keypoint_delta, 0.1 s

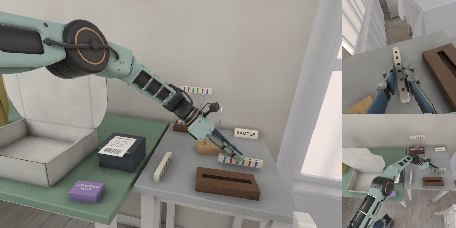R 235 340 587, 79 58 -19, -24 0 -97, 15. Camera 389, 2 34 94, 100 -5 0

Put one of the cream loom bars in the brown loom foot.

R492477487497502496501502509
